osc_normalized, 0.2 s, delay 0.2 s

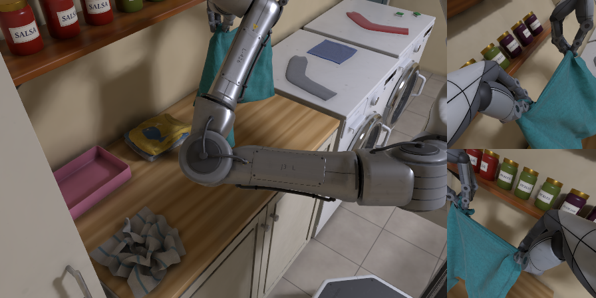R 650 -100 471, 20 32 -93, 93 23 28, 0, tips 19 49 131, 18 62 135, 6 58 135, -11 55 132. L 666 84 485, 27 -22 -94, -74 58 -34, 0, tips 19 -52 131, 27 -62 137, 6 -59 136, -11 -52 131. Base. Camera 65 828 915, 47 -58 -67, -78 -63 0

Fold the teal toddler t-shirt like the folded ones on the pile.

[-0.006, 0.013, 0.012, -0.029, -0.004, -0.013, 1.00, 0.000, 0.000, 0.000, 0.000, 0.000, 0.000, 0.000, 0.000, 0.000, 0.000, 0.000, 0.000, -0.010, -0.005, -0.094, -0.025, 0.035, -0.028, 1.00, 0.000, 0.000, 0.000, 0.000, 0.000, 0.000, 0.000, 0.000, 0.000, 0.000, 0.000, 0.000, 0.000, 0.000, 0.000]
